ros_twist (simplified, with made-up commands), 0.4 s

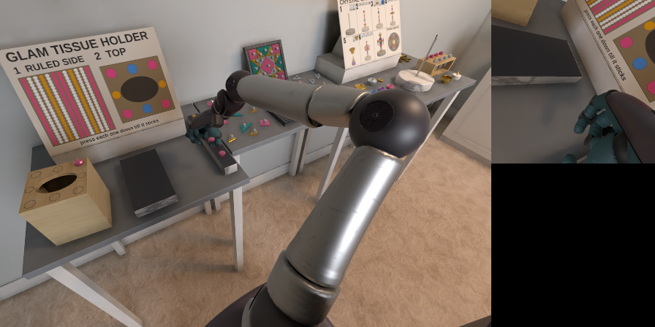R 553 -92 86, 0 0 -100, 75 66 0, 15, tips 17 26 107, 17 68 108, 6 43 74, -10 40 66, -21 39 59. Base. Camera 10 109 578, 59 -38 -71, -54 -84 0

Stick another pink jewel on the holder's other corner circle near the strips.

twist: {linear: {x: -0.013, y: -0.084, z: -0.063}, angular: {x: 0.01, y: 0.00, z: 0.02}}
gripper: {position: 0.014}
thumb: {thumb_x: 0.000, thumb_y: 0.000, thumb_z: 0.000}
index: {index_x: 0.000, index_y: 0.000, index_z: 0.000}
middle: {middle_x: 0.000, middle_y: 0.000, middle_z: 0.000}
ring: {ring_x: 0.000, ring_y: 0.000, ring_z: 0.000}
little: {little_x: 0.000, little_y: 0.000, little_z: 0.000}
cmd_vel: {linear: {x: 0.000, y: 0.000}, angular: {z: 0.000}}
